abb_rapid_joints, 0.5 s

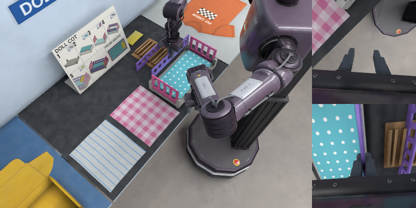R joints 90 38 -114 105 -67 -6 100, 432 -156 141, 0 0 -100, 82 -57 0, 6. L joints 94 48 -125 130 -63 -17 86, 304 179 138, 0 0 -100, -99 -15 0, 40. Torso joints 843. Base. Camera 446 789 1203, 4 -51 -86, -100 -8 0
T_ROB_R: MoveAbsJ [90.3,38.1,-113.5,105.1,-67.1,-5.9,100.3], vmax, fine, tool0;
T_ROB_R: g_MoveTo 5.7;
T_ROB_L: MoveAbsJ [94.2,47.6,-124.5,129.9,-63.2,-17.3,85.8], vmax, fine, tool0;
T_ROB_L: g_MoveTo 39.8;
Set_torso [843.1];
Set_base [0.0,0.0,0.0];

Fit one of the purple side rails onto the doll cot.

T_ROB_R: MoveAbsJ [87.7,37.3,-114.5,103.0,-64.8,-7.7,98.9], vmax, fine, tool0;
T_ROB_R: g_MoveTo 0.0;
